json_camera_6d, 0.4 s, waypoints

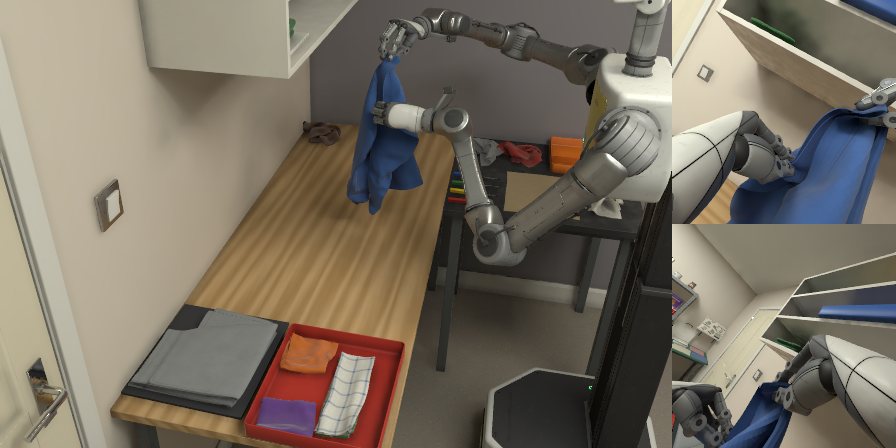R 145 -456 1860, -53 84 -13, -45 -41 -80, 0, tips 17 42 134, 27 56 136, 2 53 135, -11 44 128. L 123 -319 1887, -47 -22 86, 88 1 48, 0, tips 18 -46 135, 27 -56 136, 7 -53 134, -11 -51 132. Base. Camera 1195, 0 -85 -53
{"right": {"position": [0.145, -0.456, 1.860], "rotation": [0.717, 0.367, -0.593, -0.449, -0.407, -0.795], "gripper": 0.000, "thumb": [0.017, 0.042, 0.134], "index": [0.027, 0.056, 0.136], "middle": [0.002, 0.053, 0.135], "ring": [-0.011, 0.044, 0.128]}, "left": {"position": [0.123, -0.319, 1.887], "rotation": [0.110, -0.976, -0.186, 0.876, 0.007, 0.482], "gripper": 0.000, "thumb": [0.018, -0.046, 0.135], "index": [0.027, -0.056, 0.136], "middle": [0.007, -0.053, 0.134], "ring": [-0.011, -0.051, 0.132]}, "base": [0.000, 0.000, 0.000]}

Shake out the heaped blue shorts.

{"right": {"position": [0.145, -0.456, 1.860], "rotation": [0.717, 0.369, -0.591, -0.448, -0.405, -0.797], "gripper": 0.000, "thumb": [0.023, 0.085, 0.109], "index": [0.018, 0.028, 0.121], "middle": [0.005, 0.042, 0.128], "ring": [-0.011, 0.047, 0.129]}, "left": {"position": [0.128, -0.315, 1.860], "rotation": [0.214, -0.975, -0.067, 0.849, 0.151, 0.507], "gripper": 0.000, "thumb": [0.024, -0.091, 0.107], "index": [0.018, -0.029, 0.122], "middle": [0.006, -0.041, 0.128], "ring": [-0.011, -0.051, 0.131]}, "base": [0.000, -0.001, 0.000]}
